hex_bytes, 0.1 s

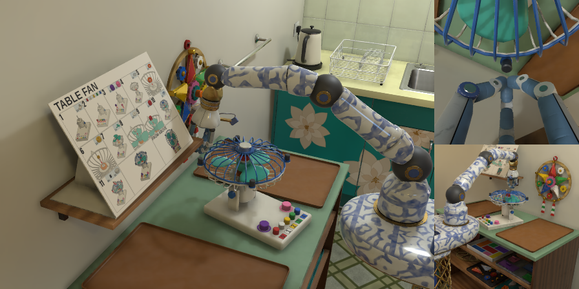R -41 749 1360, -20 98 -3, -38 -10 -92, 0, tips 0 -7 146, 7 4 146, -7 4 146. Base. Camera 1007, 1 47 88, 100 -2 0

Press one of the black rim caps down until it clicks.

7FE80080E8027F67F8FFF800800800800800800800800800800800800
